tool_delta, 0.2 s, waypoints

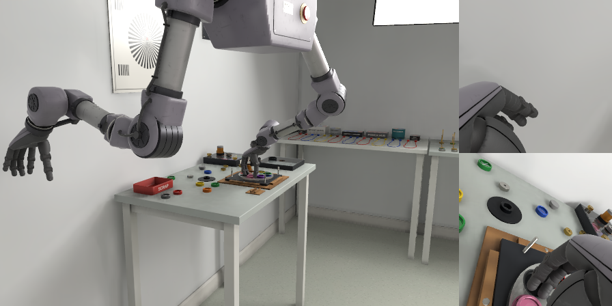R 89 391 1581, 0 100 0, -60 0 80, 42, tips 15 18 125, 23 75 126, 5 75 126, -11 40 62, -27 38 56. L -521 244 996, 0 100 0, 83 0 -56, 96, tips 15 12 123, 26 -105 124, 5 -106 125, -16 -106 122, -40 -102 103. Base. Camera 434, 0 19 98, 100 0 0

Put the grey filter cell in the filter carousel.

R502500497500500500501t500501500i500501500m500500500r500500504l500500503 L500500500 B500500500
